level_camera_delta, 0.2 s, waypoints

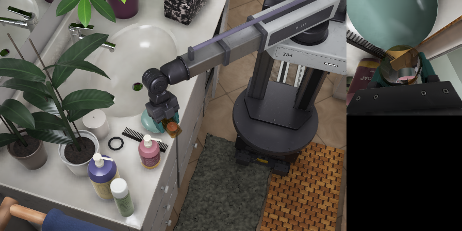R -46 1200 737, 18 95 -25, 80 0 60, 53. Base. Camera 1257, -2 84 54, 100 2 0

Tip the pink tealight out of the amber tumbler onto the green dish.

R500500500500500500492 B500500500
